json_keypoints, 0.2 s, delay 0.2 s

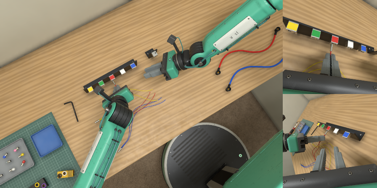R 589 51 104, 43 75 -50, 56 -65 -51, 21. L 628 178 53, 55 -31 -77, -15 -95 28, 1. Camera 404 248 931, 16 -15 -98, -64 -77 1
{"right": {"points": [537.7, -39.5, 164.1, 577.6, 64.2, 114.5, 600.5, 37.6, 93.9]}, "left": {"points": [561.8, 215.8, 146.2, 626.4, 168.2, 56.3, 629.6, 188.4, 50.4]}}

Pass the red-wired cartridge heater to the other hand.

{"left": {"points": [565.2, 214.6, 147.0, 630.0, 167.7, 57.0, 633.0, 186.7, 51.4]}}
